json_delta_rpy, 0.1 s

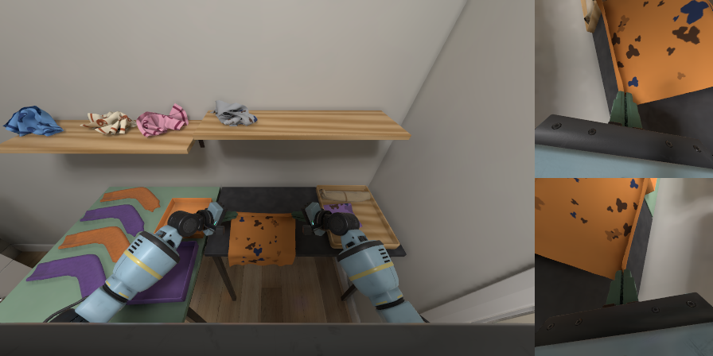R 542 -112 90, 58 58 -57, 41 40 82, 2. L 541 136 91, 57 -58 -58, -40 42 -82, 2. Base. Head 0 42. Camera 109 0 680, 74 0 -67, 0 -100 0

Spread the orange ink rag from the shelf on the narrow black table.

{"right": {"grip": 0.03}, "left": {"grip": 0.03}}
